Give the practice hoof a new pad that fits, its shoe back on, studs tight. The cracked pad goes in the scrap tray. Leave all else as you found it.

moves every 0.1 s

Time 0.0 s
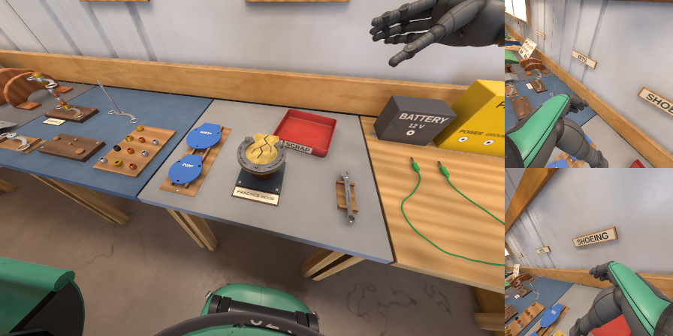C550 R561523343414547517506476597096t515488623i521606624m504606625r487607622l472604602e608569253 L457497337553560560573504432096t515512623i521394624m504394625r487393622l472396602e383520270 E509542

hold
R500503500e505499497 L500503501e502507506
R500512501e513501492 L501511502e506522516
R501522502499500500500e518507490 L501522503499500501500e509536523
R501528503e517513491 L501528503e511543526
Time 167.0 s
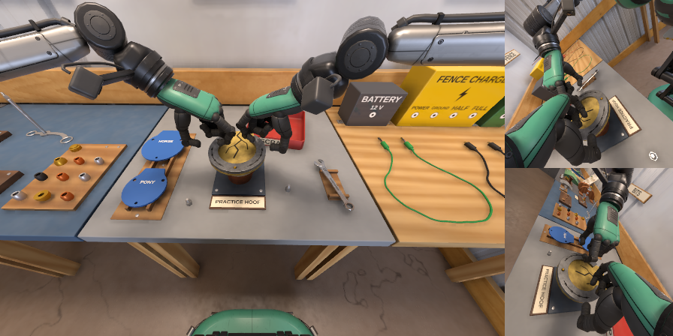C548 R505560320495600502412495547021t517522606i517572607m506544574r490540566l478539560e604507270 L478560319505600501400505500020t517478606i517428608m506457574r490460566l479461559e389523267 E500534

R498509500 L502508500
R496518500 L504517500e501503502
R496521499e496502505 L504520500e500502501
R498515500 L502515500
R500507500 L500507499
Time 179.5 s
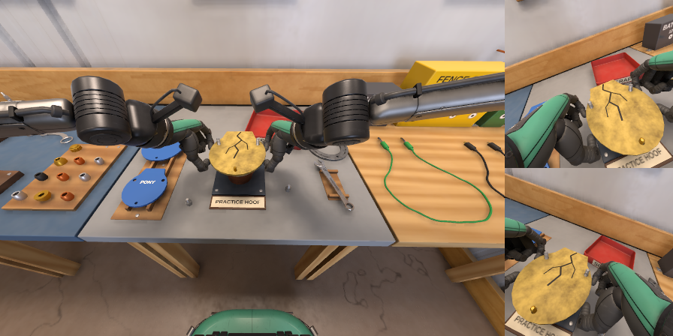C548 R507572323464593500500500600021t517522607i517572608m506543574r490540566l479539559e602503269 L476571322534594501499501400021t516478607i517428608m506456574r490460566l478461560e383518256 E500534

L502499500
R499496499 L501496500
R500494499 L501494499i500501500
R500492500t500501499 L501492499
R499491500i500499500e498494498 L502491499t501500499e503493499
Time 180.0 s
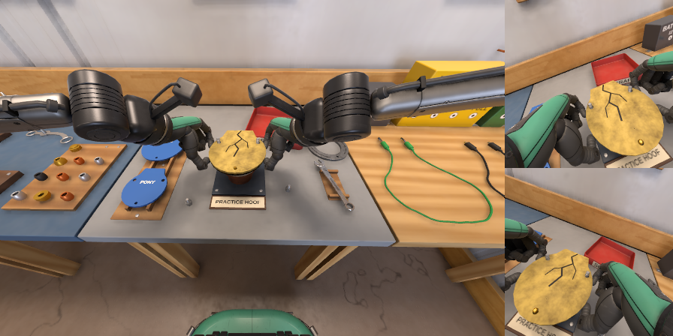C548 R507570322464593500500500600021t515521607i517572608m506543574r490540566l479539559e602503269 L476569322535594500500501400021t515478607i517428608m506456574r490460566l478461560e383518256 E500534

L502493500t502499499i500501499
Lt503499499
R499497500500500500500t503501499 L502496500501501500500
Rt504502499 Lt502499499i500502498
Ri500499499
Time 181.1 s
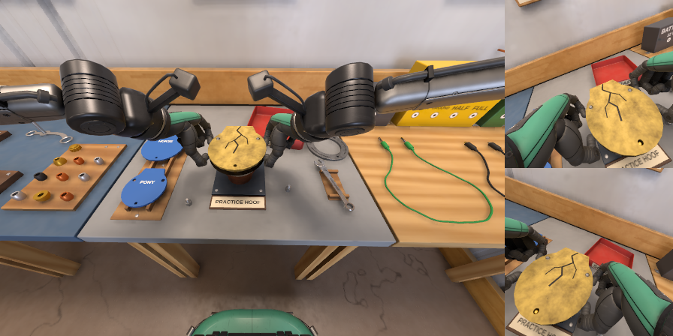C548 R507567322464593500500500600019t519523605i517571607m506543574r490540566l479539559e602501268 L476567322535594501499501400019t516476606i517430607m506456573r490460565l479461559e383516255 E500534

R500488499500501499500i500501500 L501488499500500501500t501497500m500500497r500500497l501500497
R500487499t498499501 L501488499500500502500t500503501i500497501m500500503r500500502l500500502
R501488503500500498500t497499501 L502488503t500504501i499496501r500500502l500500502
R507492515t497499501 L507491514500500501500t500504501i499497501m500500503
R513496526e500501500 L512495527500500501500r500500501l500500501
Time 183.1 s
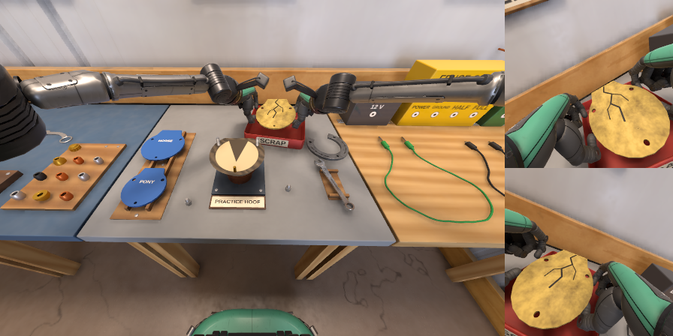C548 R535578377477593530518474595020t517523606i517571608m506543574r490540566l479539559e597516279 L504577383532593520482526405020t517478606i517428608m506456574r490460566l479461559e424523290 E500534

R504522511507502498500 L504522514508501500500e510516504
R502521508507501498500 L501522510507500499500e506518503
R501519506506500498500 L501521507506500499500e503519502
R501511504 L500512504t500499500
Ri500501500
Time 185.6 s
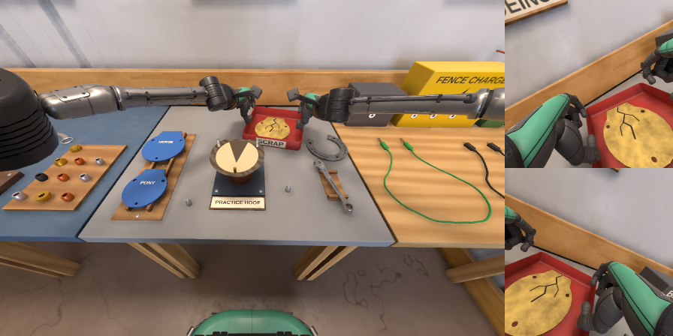C548 R539579382480590539518464592020t517523606i517572608m506543574r490540567l479539560e598519279 L501579389532590529481536409021t516478606i517428608m506456574r490460566l479461559e423526290 E500534

R456491491495494501500e480489510 L457493483495495496500e462489484
R449490489494493501500e476487512 L449493479494495496500
R447490488493493500500e473487512 L446492478493495496500
R446489488493493500500e471489512 L446491478492495495500
R446490488494492501500e471491511 L446491478492495495500
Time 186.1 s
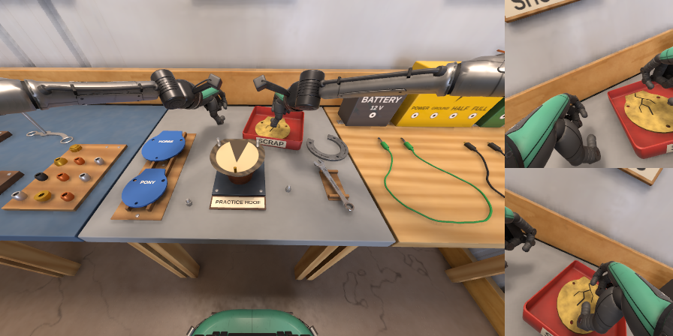C548 R513575375476593526507475597020t517523606i517572608m506543574r490540567l479539560e586513285 L475574379537590523493527404021t516478606i517428608m506456574r490460566l479461559e402520279 E500534

R446492488494493501500e470493510 L446493478493495496500
R446495487494494501500e467496511 L446496478493495497500
R446499485494496500500e466500510 L445500479493496498500
R447504484494498500500e462502510 L445504480493498499500
R448505484494499500500e461503508 L445504482494500499500
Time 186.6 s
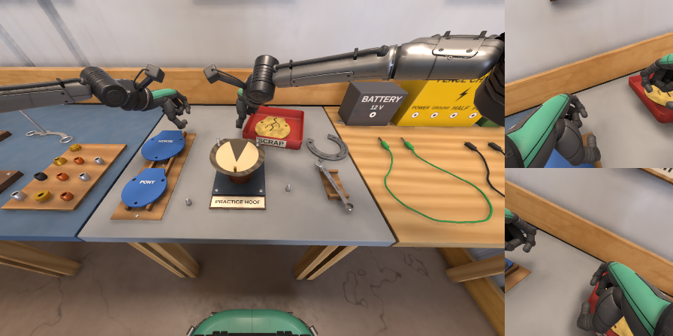C548 R485573368473595513498486599020t517523606i517572608m506543574r490540567l479539560e569511290 L447573368540590515502516401021t516478606i517428608m506456574r490460566l479461559e386521262 E500534

R448508483494500500500e459507507 L445510481493501500500
R448508483495500500500e459509505 L445509482494500500500
R447508483495500500500e456509502 L445509482494500500500
R449508483495500500500e457515501 L446509482494500500500
R454506485495500500500e463522500 L452508484494501500500
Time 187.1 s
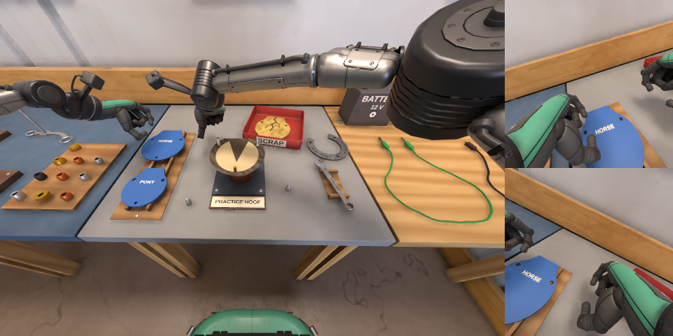C548 R458577358474596504498496600020t517523606i517572608m506543574r490540567l479539560e547516292 L419577358541591506502505400021t516478606i517428608m506456574r490460566l479461559e378527249 E500534

R463506488496500500500e471524499 L461507487495501500500
R479504493e484516499 L478504493
L493501498499500501500
hold
R501499500500500501500 L501499500
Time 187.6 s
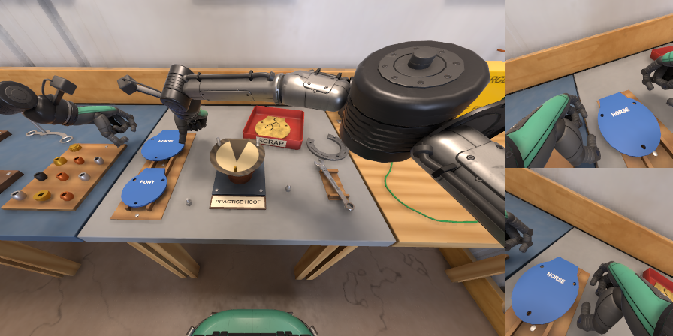C548 R448579355474597500498499600020t517523606i517572608m506543574r490540567l479539560e538523292 L408579355541591501501501400021t516478606i517428608m506456574r490460566l479461559e376528245 E500534

R500502500 L500502500
R499513499500501500500e499513502 L502512501500501500500
R498523498500502500500e499524502 L505522501500502500500
R498528498500502500500e498529502 L506526501
R498525499e497526501 L505523501500501500500
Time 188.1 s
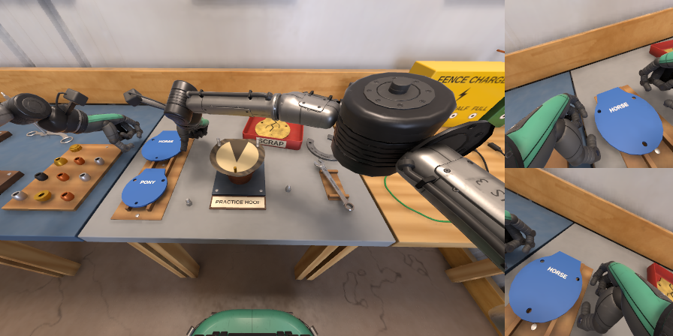C548 R448587354473596500500500600020t517523606i517572608m506543574r490540567l479539560e538531293 L410587355541591500499501400021t516478606i517428608m506456574r490460566l479461559e377530247 E500534

R498522499500501500500e497523500 L503520501
R498516499e497520499 L502515500
R496509500e495515498 L504509500
R494503500e493509497 L507503500
R492502499 L508500500
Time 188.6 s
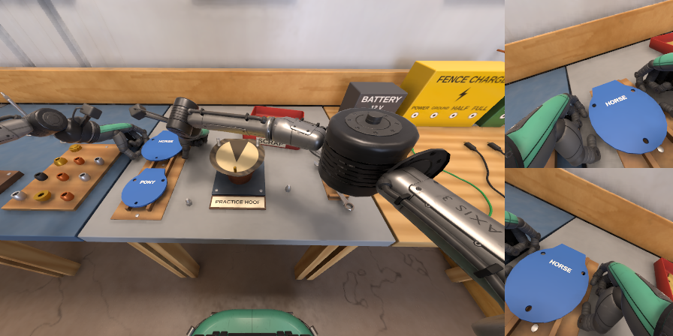C548 R446593355473596501501500600020t516523606i517572607m506543574r490540567l479539560e536540292 L412594355541591500499501400021t516478606i517428608m506456574r490460566l479461559e377531249 E500534

R491502499 L508499500
R493502500t501499501
hold
L500500500t500499500
Lt501499500
R499500499 L500499500
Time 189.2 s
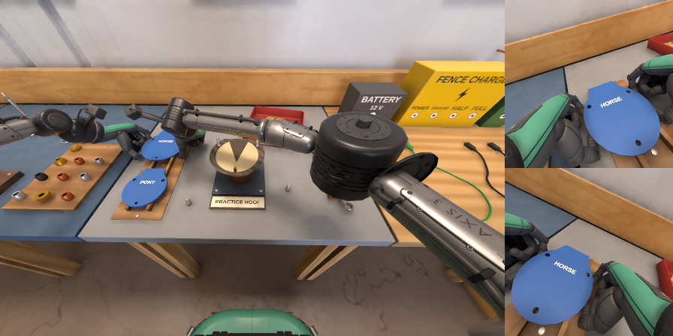C548 R444593355473596500501500600020t516523606i517572607m506543574r490540567l479539560e533540291 L414594355541591500499501400020t516478606i517428608m506456574r490460566l479461559e377531250 E500534

R500494499 L500492500
R501486499 L500484499
R505476498t501499501 L504476498
R509470496 L510470495
R515466494t501500500 L516466493
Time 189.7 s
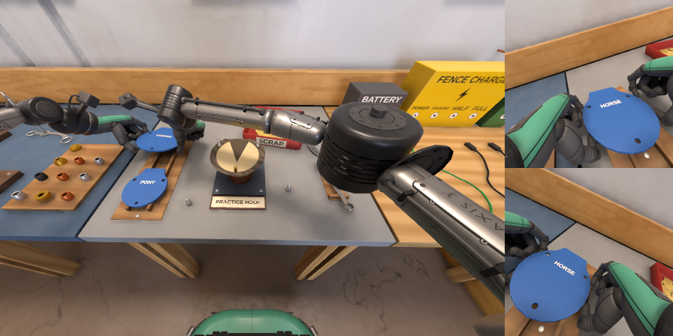C548 R445585354473596501501500600021t517521607i517572608m506543574r490540567l479539560e537536292 L416585354541591500499501400020t517477606i517428608m506456574r490460566l479461559e377529247 E500534

R520465493e525481506 L520465492
R523465491t500501499e528480505 L523465491500501500500
R525467489 L525467489
R528471486 L528471487
R532477484t500501499 L531477484
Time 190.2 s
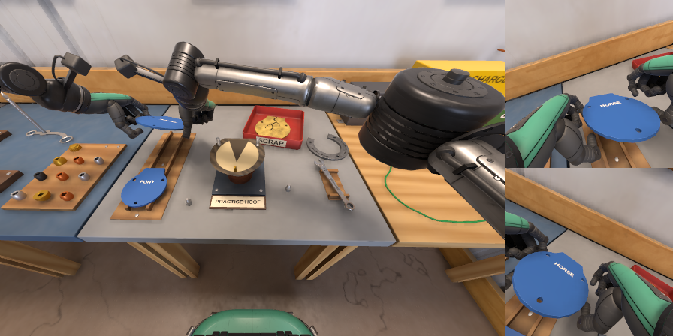C548 R457568349473596501501499600021t517522607i517572608m506543574r490540567l479539560e552528294 L427568349540591500499501400020t517477606i517428608m506456574r490460566l479461559e376526244 E500534

R535484482 L534484481
R536489480e541493496 L536489480i500501499e500494497
R537493479t501501500 L537493479
R537494479 L537492479
R538494479 L537494478
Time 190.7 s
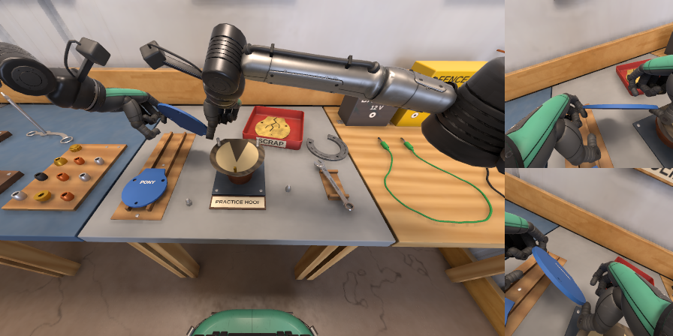C548 R475563339473596501501499600020t517522606i517572608m506543574r490540567l479539560e572526293 L445563339540592500499501400020t517477606i517429607m506456574r490460566l479461559e376524244 E500534

R537494479 L537493479
R538496479e537498486 L537495479i500500501
R537499479e539498483 L537497480
R538501479t499499500 L537501480
R537504480 L537503481e507488513
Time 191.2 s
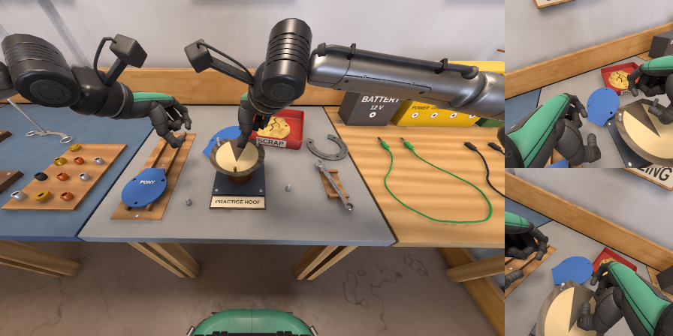C548 R493561330473596501501499600020t517523606i517572608m506543574r490540567l479539560e592525285 L462561330540592501499501400020t517477606i517429608m506456574r490460566l479461559e378520248 E500534

R535507481 L535506482e509488515
R531507484 L531506484e510489515
R519505490 L519504490
L507501496
hold
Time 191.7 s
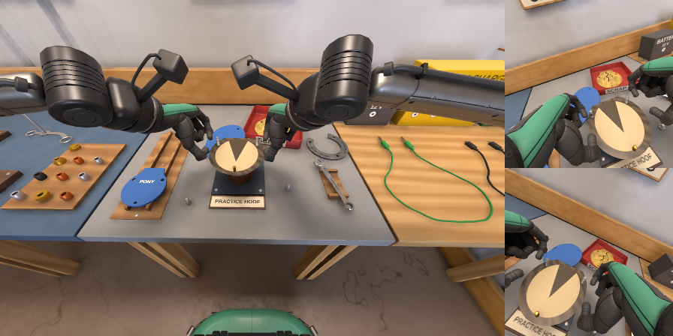C548 R507563322473596501501499600021t516522606i517572608m506543574r490540567l479539560e603527277 L477563322540592501499501400020t517477606i517429608m506456574r490460566l479461559e381516253 E500534

hold
hold
hold
hold
L501499500
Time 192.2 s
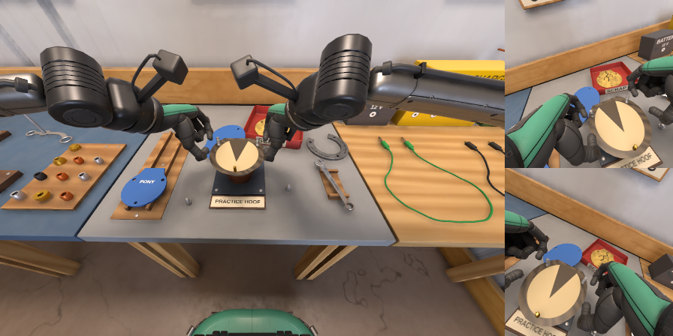C548 R507564322473596501501500600021t516522606i517572608m506543574r490540567l479539560e603527277 L477563322540591500498501400020t517477606i517429608m506456574r490460566l479461559e382516253 E500534

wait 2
L500500500
hold
R500497499 L500492500
R500492499 L500478500
R501486500 L501471507497501501500
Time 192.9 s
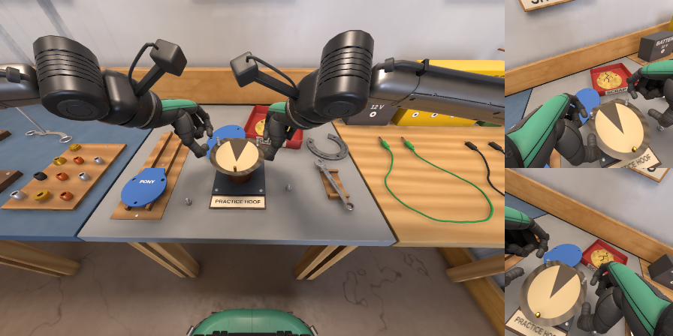C548 R507562322473596501501500600021t516522606i517572608m506543574r490540567l479539560e603527277 L477559322541591500499501400020t517477606i517429608m506456574r490460566l479461559e382515253 E500534

R501483500 L502475519492505504500
R502481502 L504484530489508506500
R505481507 L506494535487509507500
R510486512 L506500536486509508500e533489535
R514493516 L506501535486510508500e538492536
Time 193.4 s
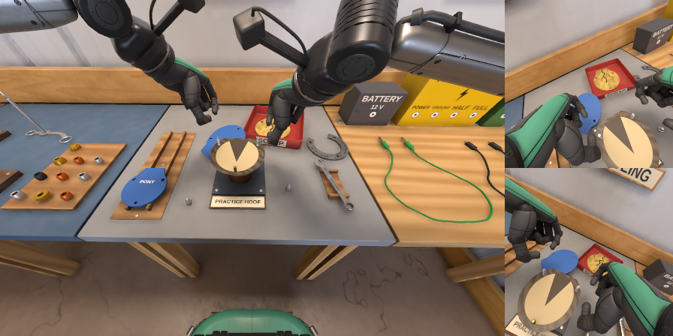C548 R509554325473596500501500600021t516522606i517572608m506543574r490540567l479539560e603524276 L479552335530593478487481403020t517477606i517429608m506456574r490460566l479461559e394508267 E500534

R516499517 L506501535487510508500e541495534
R516503518 L505502536487509508500
R515503518 L505502536488509507500
R513503516 L505502534488509507500
R511502513 L504502531489508507500
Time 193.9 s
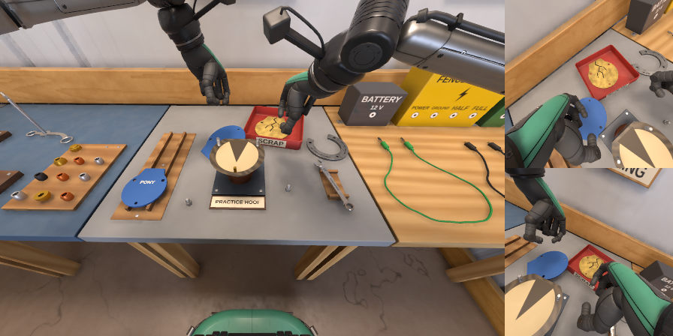C548 R516555334473596500501500600021t516522606i517572608m506543574r490540567l479539560e606526274 L481553352511587452475456414020t517477606i517429608m506456574r490460566l479461559e419510285 E500534

R509501509 L503501525491506506500
R507501507 L502501520493504504500
R504500504 L501500513496503503500
L500500506
hold
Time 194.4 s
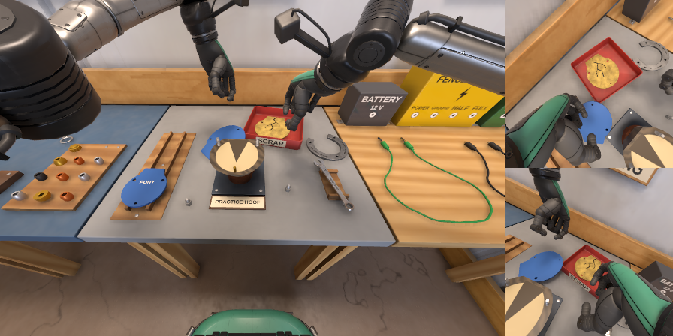C548 R519555337473596500501500600021t516522606i517572608m506543574r490540567l479539560e607527273 L482554360501581442472444422020t517477606i517429608m506456574r490460566l479461559e445515292 E500534

hold
hold
hold
Li500499500
Lt500503505i500495506m500500505
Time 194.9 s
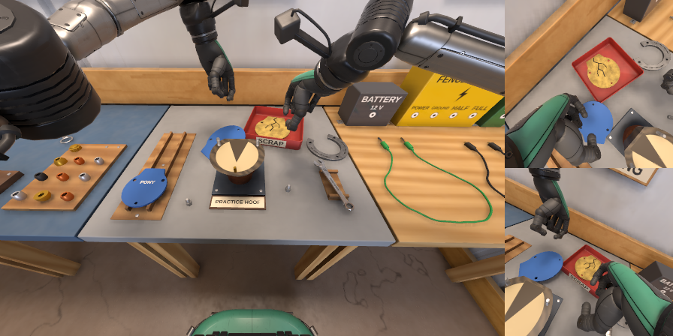C548 R519555337473596500501500600021t516522606i517572608m506543574r490540567l479539560e607527273 L482554360501582442472445421020t517477606i517429608m506456574r490460566l479461559e444515292 E500534

Lt501512514i501484515m499494525
R500500500 Lt500524517i504473516m499469545
Lt499530511i505474509m500443543
Li505484501m501450525
Lt498510499i504494499m501467505
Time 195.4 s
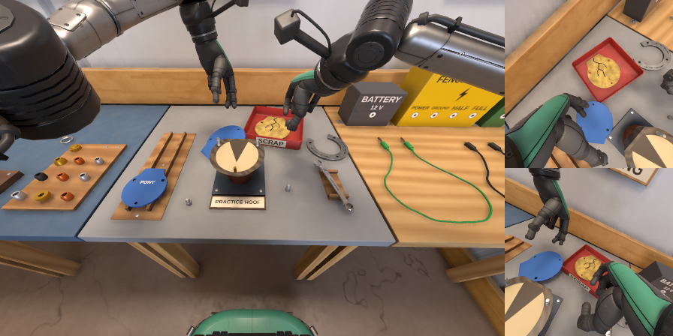C548 R519555337473596500501500600021t516522606i517572608m506543574r490540567l479539560e607527273 L482554360501582442472445421083t517505624i521398625m505415625r490460566l479461559e444515292 E500534

Lt498504499m501487499
hold
B501500500
Lm500499500 B505500500
B513500499
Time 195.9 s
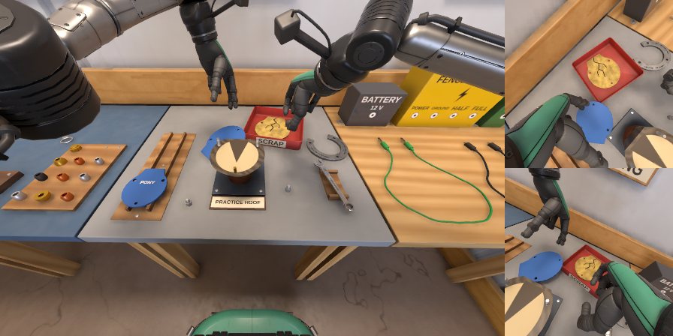C547 R519555337473596501501500600021t516522606i517572608m506543574r490540567l479539560e607527274 L482554360501582442472445421096t515512623i524394624m506394625r490460566l479461559e444515292 E500534

B522501499
B527501498
B528501498
B525500498
B519500499
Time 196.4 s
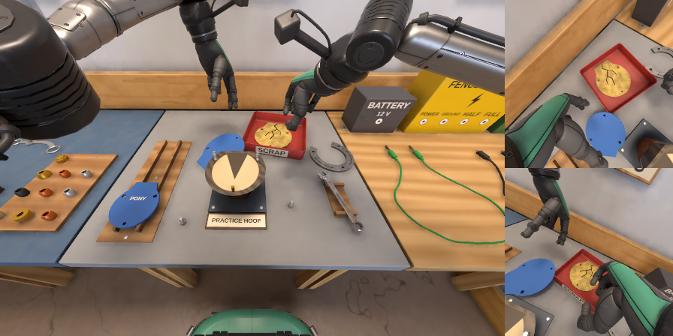C548 R519556337473596500501500600021t516522606i517572608m506543574r490540567l479539560e607527272 L482554360501581442472444422096t515512623i524394624m506394625r490460566l479461559e445515291 E500534

B510500500
hold
hold
hold
hold
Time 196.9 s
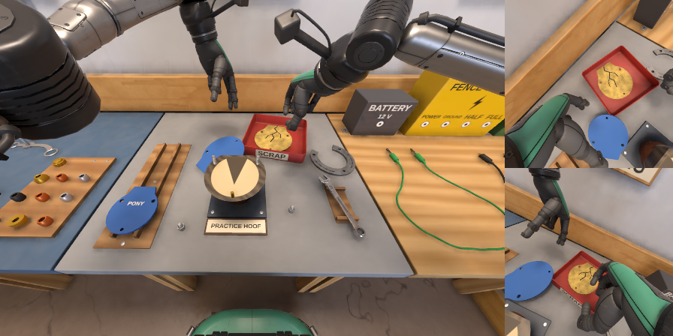C547 R519555337473596501501500600021t516522606i517572608m506543574r490540567l479539560e607527274 L482554360501582442472445421096t515512623i524394624m506394625r490460566l479461559e445515292 E500534

hold
L500503501t500497501i500506501m500504500
L500504499t500491501i500512501m500509500
L500507499t500488501i500514501m500512500
L499508500t500488500i500511500m500511500
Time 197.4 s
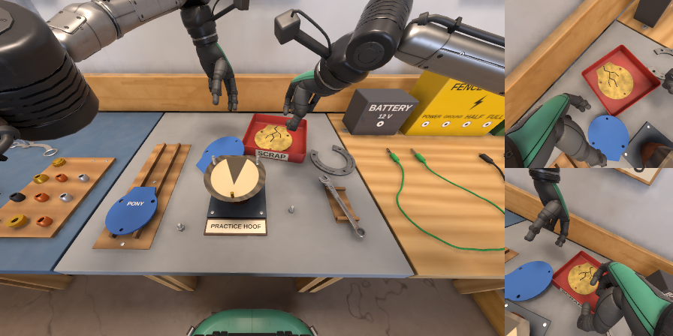C548 R519555337473596500501500600021t516522606i517572608m506543574r490540567l479539560e607527273 L482555360501582442472445421084t515503625i524406626m506402625r490460566l479461559e443516292 E500534

L499510501t500489500i500511500m500512500
L500511501t500488500i500511500m500512500
L500513500t500486500i500511500m500512500
L499514500t500488500i500505500m500512500
L499514500t500497500i500505500m500505500
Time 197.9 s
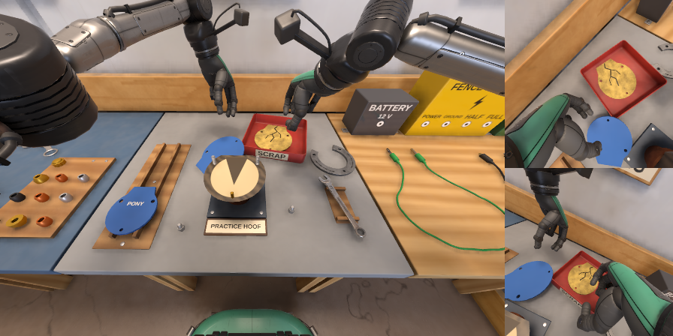C548 R519555337473596500501500600021t516522606i517572608m506543574r490540567l479539560e607527273 L482562361501581442472445422048t515485624i524422626m506421626r490460566l479461559e441518292 E500534

L499514501t500498500i500504500m500505500
L500514500t500501500i500501500m500501500
L500512500t501492499i500504499m500505499r500499499l500500499
L500510500500499500500t500498500i500501500m500501500r500499500l501500500
L500509500t500495499i500503499m500503499
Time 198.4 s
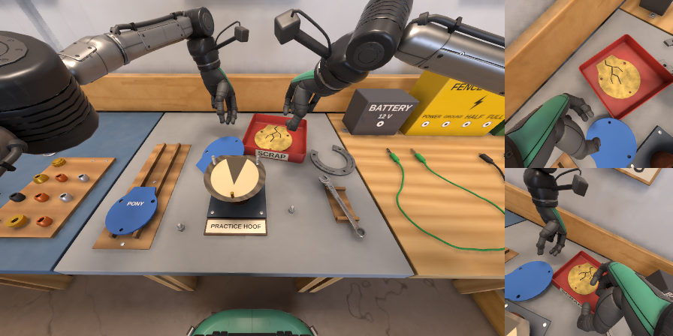C548 R519555337473596500501500600021t516522606i517572608m506543574r490540567l479539560e607527273 L482568361502581442472445421038t515480624i524427625m506427625r490460565l479461559e439521293 E500534

L499508500t500501500i500499500m500499500r500500501l500500501
L499507501
hold
hold
hold
hold
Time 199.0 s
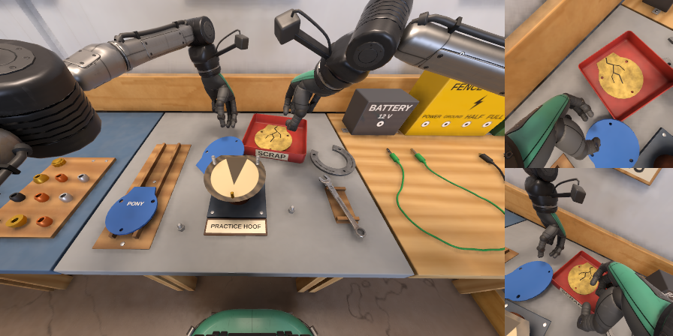C548 R519555337473596500501500600021t516522606i517572608m506543574r490540567l479539560e607527273 L482571361502581442473445421039t515480624i524426625m506426625r490460566l478461560e439522293 E500534

hold
hold
L499499499
hold
hold
hold
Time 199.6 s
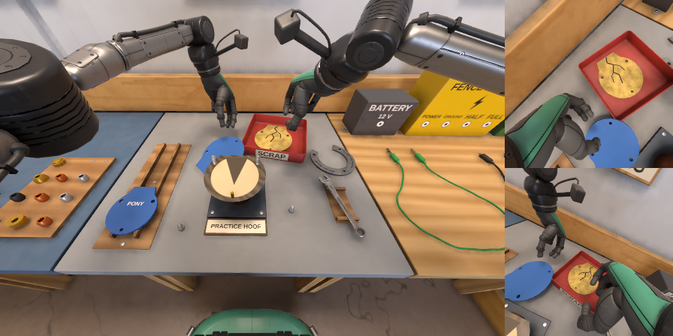C548 R519555337473596500501500600021t516522606i517572608m506543574r490540567l479539560e607527273 L481571361502581442473445421039t515480624i524426625m506426625r490460566l478461560e439522293 E500534

L500511497501501500500
L499521494502502500500e482503498
L499524494e485503498
L500519496
L501515495501500500500
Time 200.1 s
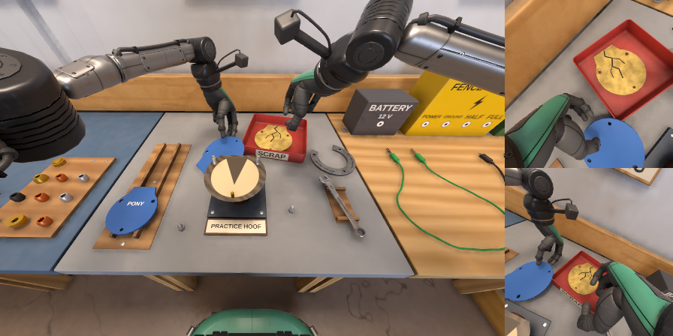C548 R519555337473596500501500600021t516522606i517572608m506543574r490540567l479539560e607527273 L481580359501582443471446421039t515480624i524426625m506426625r490460566l478461560e434524293 E500534

L501511493
L499506491
L498503490
L498501493
hold
